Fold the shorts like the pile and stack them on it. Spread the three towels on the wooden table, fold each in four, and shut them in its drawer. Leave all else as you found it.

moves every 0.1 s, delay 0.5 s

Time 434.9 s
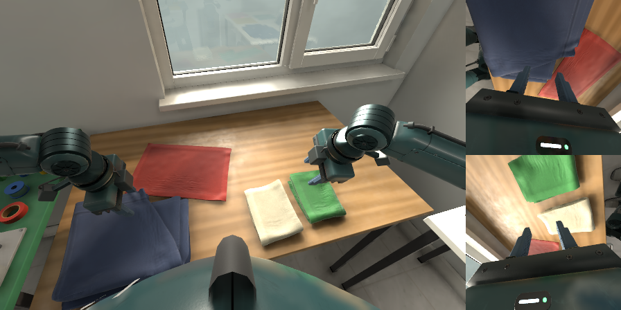C546 R551603334489593534502534406050e619563275 L438610315504598518481483597051e374532269 E500546

R465509520495501504500 L491505533497505501500
R463510521495501504500 L491505535497504501500
R463510521495501504500 L491505535498504501500
R463509521495501504500 L491505535498505501500e514498519
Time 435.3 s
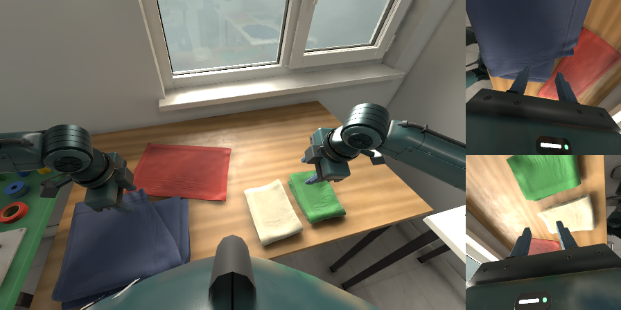C546 R548604336488594533501533406050e618563276 L437611318504598517482484597051e374532270 E500546

R463509521495501504500 L491505535497505501500
R463509521495501504500 L490505535497504501500
R463509521495502504500 L490505535498504501500
R463509521495502504500 L490505535498504501500
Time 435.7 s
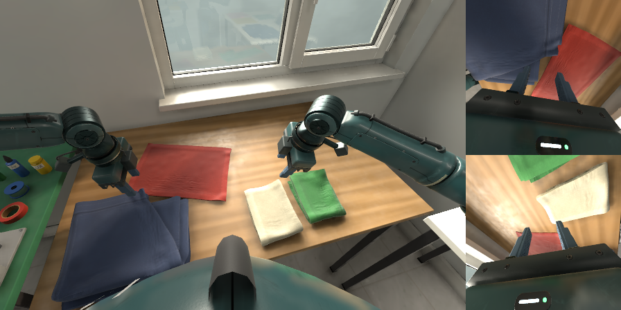C546 R531608346482595524498524403050e602569290 L432613334503599512490488599051e380532279 E500546

R463509521496501505500 L491506534498504501500
R464509521496501505500 L491506535498505501500
R464509522495501504500 L490505535498505501500e528509523
R463508522495501504500 L489505535498504501500
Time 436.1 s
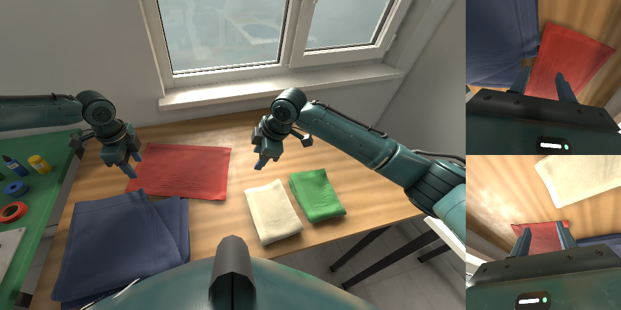C546 R516611354477596517495516401050e589571298 L428615348503600508496492600051e385532286 E500546

R464507521496502504500 L490506534498504502500
R472506517497502503500 L492505527498503501500
R481504512498501502500 L495503518499502501500
R491502506 L497501509500501501500
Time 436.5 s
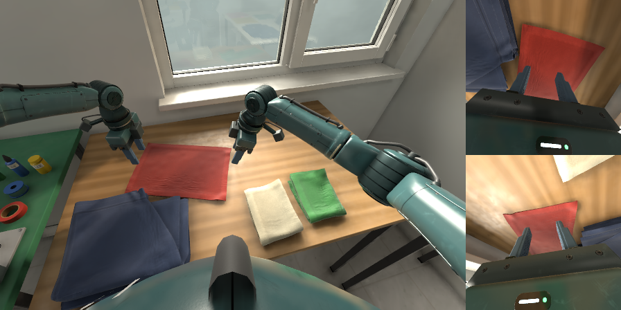C546 R500616363471595509493508401050e571571304 L424617364502600504503496600051e395536295 E500546

L499500503
hold
hold
hold
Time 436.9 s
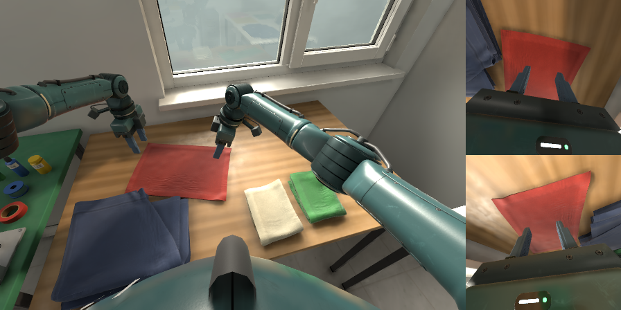C546 R486619371467594503491500400050e548565307 L421619377501600500509500600051e410543304 E500546

R500505501e499502500 L500505500e500504500
R500513500e499510500 L500513500e500512500
R500520500e499517500 L500521500e501519500
R500525500e498520499 L500524501e502522501
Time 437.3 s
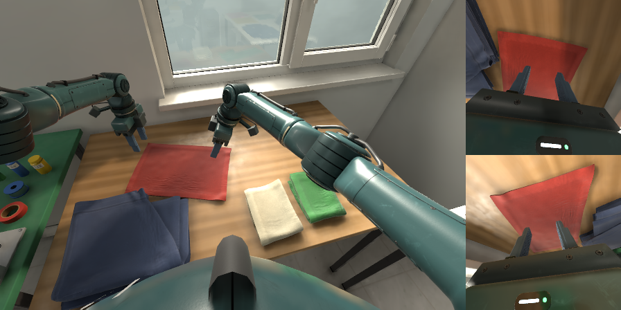C546 R485619372466594503490500400050e543563307 L420620378500600500509500600051e414545306 E500546

R500522501e498519500 L500522500e501521500
R500519500e500520500 L500519500e500519500
R500516500e502519500 L500516500e499517500
R500511500e503516501 L500511500e498513500
